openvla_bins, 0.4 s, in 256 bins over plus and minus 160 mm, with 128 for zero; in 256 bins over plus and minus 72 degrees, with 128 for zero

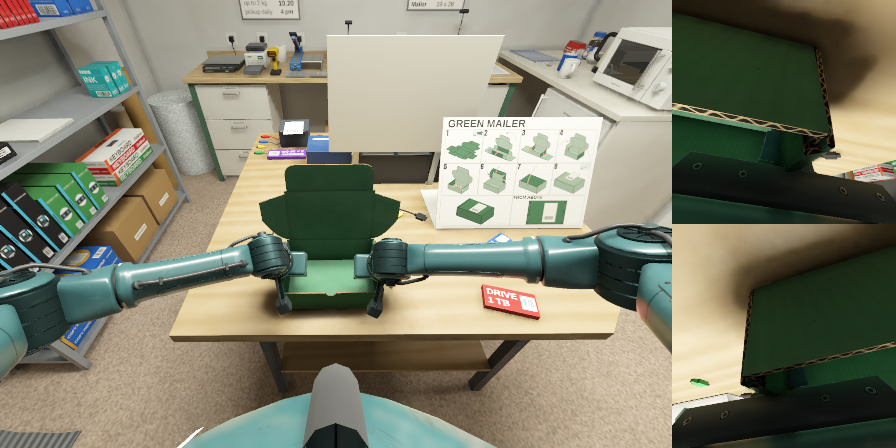R 93 115 675, 0 26 97, -100 -2 1, 11. L -116 109 681, 0 26 97, -100 0 1, 11. Base. Head 0 43. Camera 561, 0 -74 -68

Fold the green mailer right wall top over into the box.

128 128 128 128 128 128 22 128 129 128 128 128 128 23 128 128 128 128 128
